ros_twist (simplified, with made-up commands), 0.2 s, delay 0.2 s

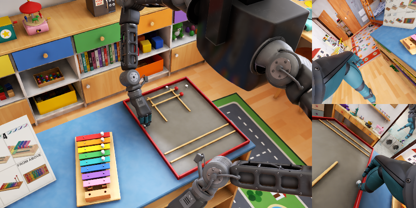R 246 -228 46, 1 3 -100, -1 100 3, 12, tips 15 28 124, 15 66 126, 6 43 74, -10 40 66. L 429 319 239, 0 0 -100, -100 0 0, 96, tips 15 12 123, 21 -106 124, 4 -106 125, -13 -107 122. Camera 716 664 1171, -36 -61 -71, -86 50 1

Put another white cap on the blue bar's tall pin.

right_twist: {linear: {x: 0.001, y: 0.001, z: -0.024}, angular: {x: 0.00, y: 0.00, z: 0.00}}
right_gripper: {position: 0.012}
right_thumb: {thumb_x: 0.000, thumb_y: 0.000, thumb_z: 0.000}
right_index: {index_x: 0.000, index_y: 0.000, index_z: 0.000}
right_middle: {middle_x: 0.000, middle_y: 0.000, middle_z: 0.000}
right_ring: {ring_x: 0.000, ring_y: 0.000, ring_z: 0.000}
left_twist: {linear: {x: 0.000, y: 0.000, z: 0.000}, angular: {x: 0.00, y: 0.00, z: 0.00}}
left_gripper: {position: 0.096}
left_thumb: {thumb_x: 0.000, thumb_y: 0.000, thumb_z: 0.000}
left_index: {index_x: 0.000, index_y: 0.000, index_z: 0.000}
left_middle: {middle_x: 0.000, middle_y: 0.000, middle_z: 0.000}
left_ring: {ring_x: 0.000, ring_y: 0.000, ring_z: 0.000}
